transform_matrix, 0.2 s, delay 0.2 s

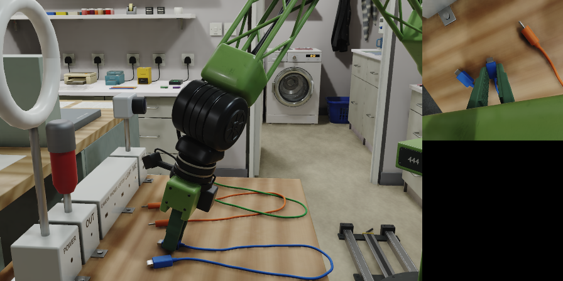R 993 101 2, 22 -20 -96, -67 -74 0, 17. Camera 1234 729 369, -44 -86 -26, -89 45 -1
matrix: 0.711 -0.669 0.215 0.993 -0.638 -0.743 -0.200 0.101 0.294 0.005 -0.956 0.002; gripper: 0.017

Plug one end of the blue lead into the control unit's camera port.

matrix: 0.723 -0.656 0.219 0.995 -0.626 -0.755 -0.196 0.096 0.294 0.005 -0.956 0.013; gripper: 0.000
